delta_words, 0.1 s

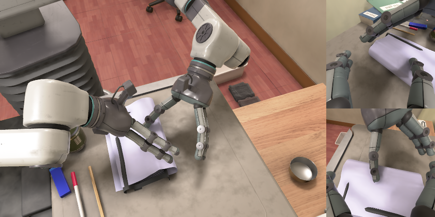R -57 478 332, 62 72 32, 51 -6 -86, 126, tips 0 -102 126, 12 102 129, -12 103 128. L -11 488 295, -43 58 -69, -82 8 57, 126, tips 0 75 145, 12 -74 147, -12 -74 147. Camera 571, -5 79 61, 100 7 0

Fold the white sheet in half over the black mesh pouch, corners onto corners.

R left 20 up 2 away 1 tipnear 3 ccw 6 tipleft 1t500499499i500500499m500500500 L right 0t500501500m500501501
